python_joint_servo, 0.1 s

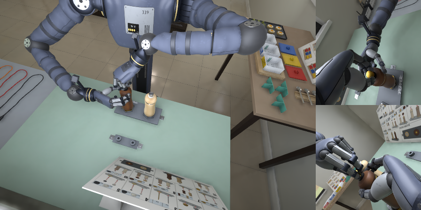R joints 17 55 -52 111 154 -38 -21, 348 -56 150, -50 86 0, 86 50 1, 47, tips 15 14 124, 24 76 125, 7 76 125, -10 43 56, -22 41 51. L joints 103 23 -106 131 62 -49 54, 344 -53 189, 0 1 -100, -41 91 1, 11, tips 16 -33 124, 24 -59 125, 6 -59 125, -10 -43 56, -22 -42 51. Torso joints 764. Base. Camera 788 42 711, -55 8 -83, 1 100 9
right.servo_j([0.298, 0.964, -0.915, 1.937, 2.686, -0.661, -0.374])
right.gripper.move(0.047)
right.move_thumb(0.015, 0.014, 0.124)
right.move_index(0.024, 0.076, 0.125)
right.move_middle(0.007, 0.076, 0.125)
right.move_ring(-0.010, 0.043, 0.056)
right.move_little(-0.022, 0.041, 0.051)
left.servo_j([1.795, 0.409, -1.848, 2.279, 1.081, -0.855, 0.943])
left.gripper.move(0.011)
left.move_thumb(0.016, -0.033, 0.124)
left.move_index(0.024, -0.059, 0.125)
left.move_middle(0.006, -0.059, 0.125)
left.move_ring(-0.010, -0.043, 0.056)
left.move_little(-0.022, -0.042, 0.051)
torso.move(0.764)
base.move(0.000, 0.000, 0.000)

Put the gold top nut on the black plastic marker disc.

right.servo_j([0.300, 0.964, -0.915, 1.935, 2.687, -0.662, -0.372])
right.gripper.move(0.032)
right.move_thumb(0.018, 0.047, 0.116)
right.move_index(0.022, 0.058, 0.121)
right.move_middle(0.006, 0.058, 0.120)
right.move_ring(-0.010, 0.042, 0.056)
right.move_little(-0.021, 0.041, 0.051)
left.servo_j([1.830, 0.433, -1.898, 2.186, 1.414, -0.645, 0.377])
left.gripper.move(0.000)
left.move_thumb(0.016, -0.050, 0.118)
left.move_index(0.022, -0.050, 0.122)
left.move_middle(0.006, -0.051, 0.121)
left.move_ring(-0.011, -0.042, 0.056)
left.move_little(-0.021, -0.042, 0.051)
